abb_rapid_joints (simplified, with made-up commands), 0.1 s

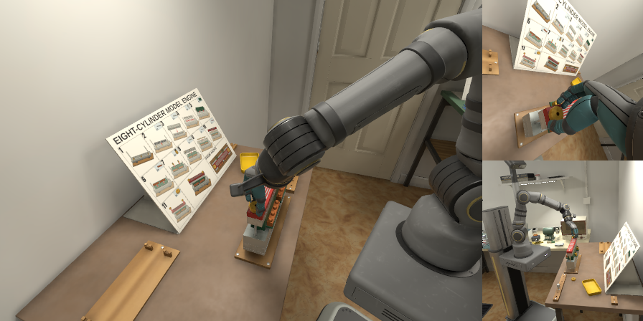R joints -30 8 22 113 -44 64 107, 375 232 173, -1 1 -100, 83 -55 -2, 34, tips 13 16 105, 20 62 105, 6 62 105. Torso joints 534. Base. Camera 151 532 521, 55 -63 -54, -76 -65 -1
MoveAbsJ [-30.1,8.2,22.4,112.6,-44.2,64.4,107.3], v10, fine, tool0;
g_MoveTo 33.7;
Set_thumb [12.7,16.1,104.9];
Set_index [20.3,62.4,105.0];
Set_middle [5.8,62.5,105.4];
Set_torso [534.0];
Set_base [0.0,0.0,0.0];

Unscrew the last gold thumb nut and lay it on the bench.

MoveAbsJ [-36.2,24.1,17.2,92.0,-34.5,91.0,137.1], v1000, fine, tool0;
g_MoveTo 33.2;
Set_thumb [12.5,16.2,104.9];
Set_index [20.4,61.6,104.9];
Set_middle [5.8,61.8,105.3];
Set_base [-0.1,-0.1,0.0];
